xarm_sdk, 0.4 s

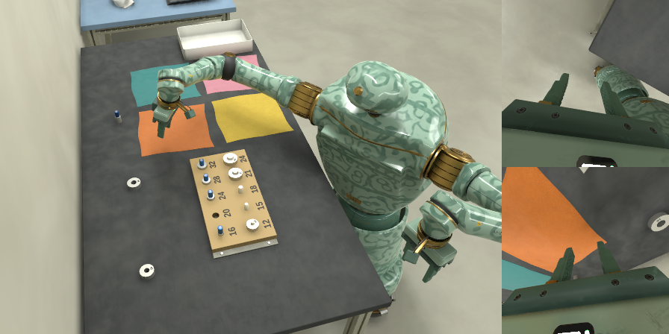R 474 -579 102, 9 -24 -97, 92 39 -1, 42. L 460 300 153, -1 1 -100, -34 -94 0, 57. Base. Camera 1147 353 1078, -53 -44 -72, -64 77 0
right.set_servo_cartesian([473.9, -579.3, 102.2, -179.2, 14.9, 113.4])
right.set_gripper_position(324)
left.set_servo_cartesian([459.8, 299.7, 152.7, -179.7, 0.8, -20.0])
left.set_gripper_position(444)
base.move(0.0, 0.0, 0.0)

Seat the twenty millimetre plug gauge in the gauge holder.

right.set_servo_cartesian([477.4, -666.8, 101.4, -179.3, 20.2, 108.3])
base.move(0.1, 0.1, 0.0)
